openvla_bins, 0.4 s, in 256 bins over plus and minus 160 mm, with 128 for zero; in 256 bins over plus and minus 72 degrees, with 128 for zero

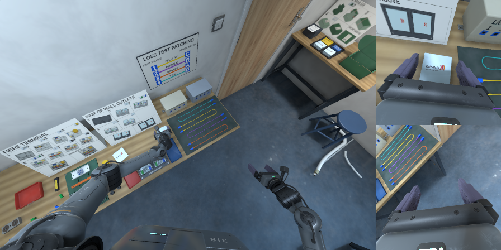R 401 239 737, -8 -32 95, 99 9 11, 94. L -200 41 994, -30 -36 89, 91 -38 15, 94. Base. Camera 994, 0 -36 -93

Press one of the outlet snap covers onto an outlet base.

128 128 128 128 128 128 255 129 135 143 128 128 128 255 128 128 128
